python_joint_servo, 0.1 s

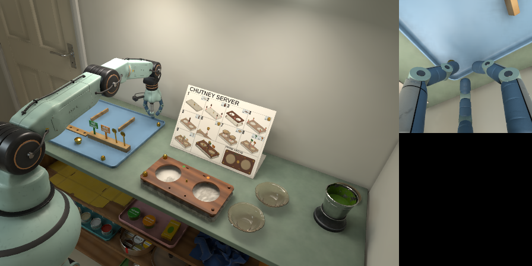R joints -6 72 31 -1 69 -24, 709 81 64, 5 0 -100, 86 51 4, 24, tips 0 -20 147, 17 10 147, -17 10 147. Torso joints 308. Base. Camera -315 -695 831, 74 36 -56, 48 -87 7
arm.servo_j([-0.113, 1.248, 0.539, -0.014, 1.212, -0.421])
arm.gripper.move(0.024)
arm.move_thumb(0.000, -0.020, 0.147)
arm.move_index(0.017, 0.010, 0.147)
arm.move_middle(-0.017, 0.010, 0.147)
torso.move(0.308)
base.move(0.000, 0.000, 0.000)

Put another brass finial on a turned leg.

arm.servo_j([-0.100, 1.203, 0.623, -0.031, 1.167, -0.400])
arm.move_middle(-0.018, 0.010, 0.147)
